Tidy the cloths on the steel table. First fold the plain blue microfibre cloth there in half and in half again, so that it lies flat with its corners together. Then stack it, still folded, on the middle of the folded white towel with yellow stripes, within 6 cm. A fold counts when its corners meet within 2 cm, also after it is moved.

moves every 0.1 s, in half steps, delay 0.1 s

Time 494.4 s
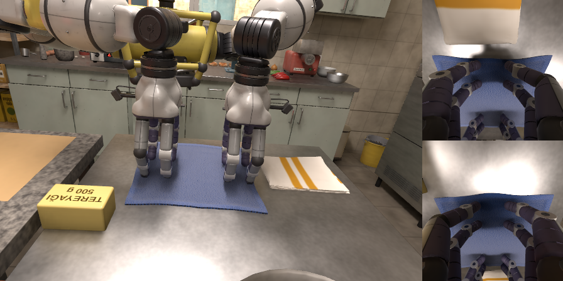C525 R470589403500600500500500600062t529456734i529544735m471544735r471456735e359502443 L525589403500600500500500400061t530544735i529457735m471457735r471544735e577476504

hold
hold
R500504500 L500506500
R500508500 L500508500i500499500
R500508500 L500508500
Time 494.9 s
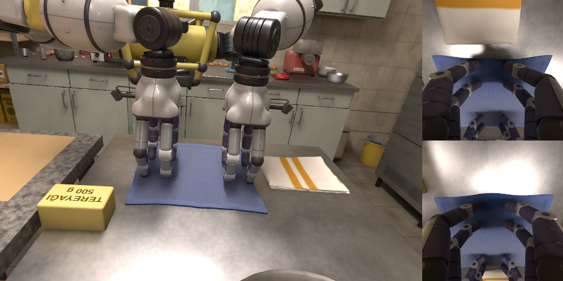C525 R470589403500600500500500600062t529456734i529544735m471544735r471456735e359502443 L525589403500600500500500400061t530544735i529457735m471457735r471544735e577476504

Lm500499500
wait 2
Rt500505500i500495500m500495500r500505500 Lt500495500i500504500m500504500r500495500
hold
Rt500505500m500495500r500505500 Lt500495500i500505500m500505500r500495500
Rt500504500i500496500m500495500r500505500 Lt500495500i500504500m500504500r500495500
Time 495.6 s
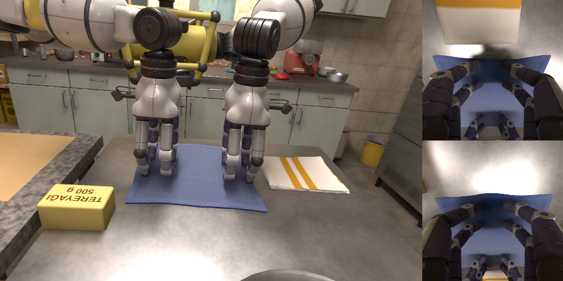C525 R470589403500600500500500600054t529461734i529540734m471540734r471460734e359502443 L525589403500600500500500400054t530539735i529460734m471460734r471540734e577476504

Rt500504500i500496500 Lt500495500i500504500m500504500r500495500
Rt500504500i500496500m500496500r500504500 Lt500495500i500504500m500504500r500495500
Rt500504500i500496500m500496500r500504500 Lt500495500i500504500m500504500r500496500
Rt500504500i500496500m500496500r500504500 Lt500495500i500504500m500504500r500496500
